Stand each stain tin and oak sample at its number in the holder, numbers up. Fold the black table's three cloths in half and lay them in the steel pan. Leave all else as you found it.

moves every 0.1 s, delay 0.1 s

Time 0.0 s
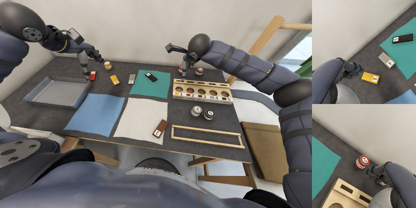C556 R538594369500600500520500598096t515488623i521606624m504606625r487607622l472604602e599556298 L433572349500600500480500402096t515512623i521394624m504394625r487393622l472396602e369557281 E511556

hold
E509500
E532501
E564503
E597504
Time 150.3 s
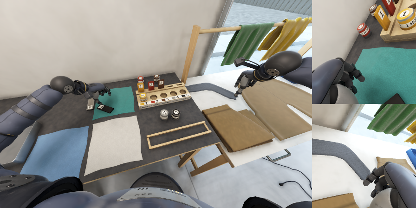C550 R603589351499600500543500590038t515510624i515583626m506544574r490540566l478539560e632534258 L421614358504600505456507411039t515490624i515416626m506457574r490460566l478461559e368578265 E505550

L475511496492493493500
L480509497493495495500
L485506498494496496500
L492503498
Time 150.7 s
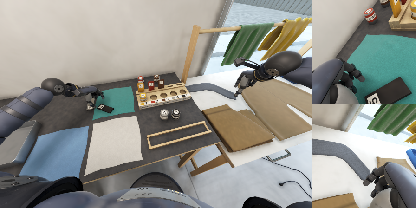C550 R603589351499600500543500590038t515510624i515583626m506544574r490540566l478539560e632534258 L412618356513599495464500407039t515490624i515416626m506457574r490460566l478461559e367575262 E505550

L498501499
hold
hold
L500502500t500496500i500504500
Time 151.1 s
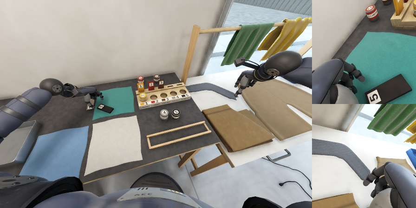C550 R603589351499600500543500590038t515510624i515583626m506544574r490540566l478539560e632534258 L411619356513599495464500407039t515490624i515416626m506457574r490460566l478461559e367575262 E505550

L499505501t500495500i500505500
L499508501
L500509501500501500500t501497500i501503500
L500510501t500499500i500501500
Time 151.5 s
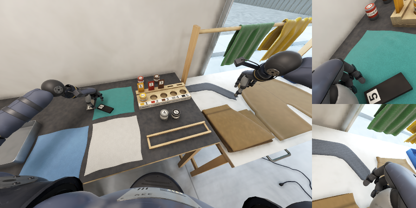C550 R603589351499600500543500590038t515510624i515583626m506544574r490540566l478539560e632534258 L411622356513599495464500407032t515486624i515421626m506457574r490460566l478461559e367576262 E505550

L499510501t500498500i500504500
L499508501t499500500i500499500
L500506501501501500500t500501500i500499500
Lt500501500
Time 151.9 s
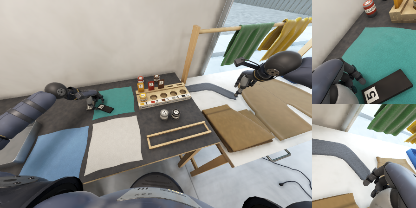C550 R603589351499600500543500590038t515510624i515583626m506544574r490540566l478539560e632534258 L411625357513599495463500407031t515485624i515422626m506457574r490460566l478461559e368578262 E505550

L500500500500500500500
hold
L500500500
hold
L500502500
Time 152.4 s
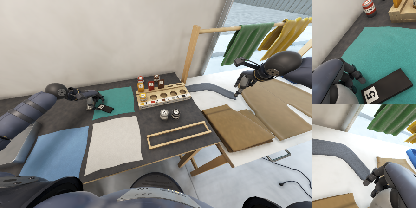C550 R603589351499600500543500590038t515510624i515583626m506544574r490540566l478539560e632534258 L411625357513599495463500407032t515485624i515422626m506457574r490460566l478461559e368578262 E505550

L500503500
L500505500
L500507500
L500506500
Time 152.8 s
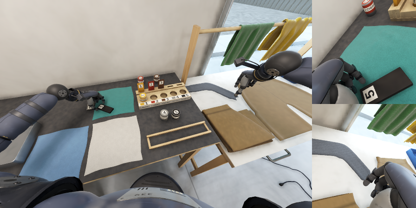C550 R603589351499600500543500590038t515510624i515583626m506544574r490540566l478539560e632534258 L411628357513599495463500407032t515485624i515422626m506457574r490460566l478461559e368579262 E505550

L500504500
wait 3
L500501500
Lt501500500
hold
hold
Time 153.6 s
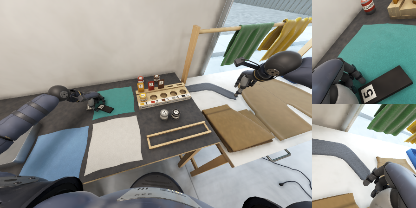C550 R603589351499600500543500590038t515510624i515583626m506544574r490540566l478539560e632534258 L411629357513599495463500407031t515485624i515422626m506457574r490460566l478461559e368580263 E505550

Lt500495500i500505500
hold
L500501500i500505500
Lt500495500i500506500
Lt500495500i500506500
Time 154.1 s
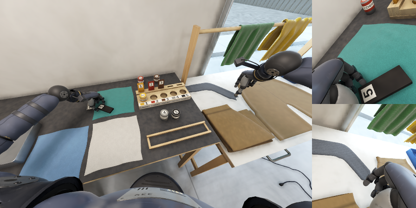C550 R603589351499600500543500590038t515510624i515583626m506544574r490540566l478539560e632534258 L411629357513599495463500407027t515484625i515427626m506457574r490460566l478461559e368580263 E505550

Li500506500
Lt500494500i500507500m500500501
Lt500498499i500503499
Lt501492499i501508498m500500499r500500499
